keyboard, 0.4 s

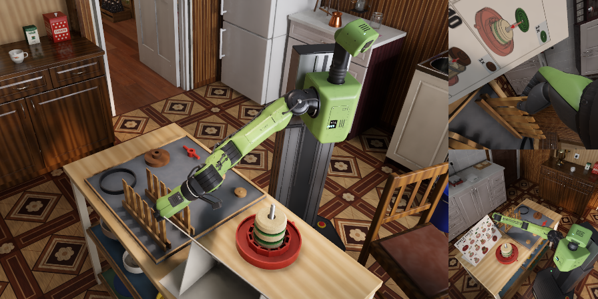R -165 937 897, -39 83 39, -75 -4 -66, 0, tips 15 37 124, 16 58 126, 6 44 66, -10 41 59. Base. Camera 1093, 2 59 80, 100 -3 0

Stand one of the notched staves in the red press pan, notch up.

> d1 r10
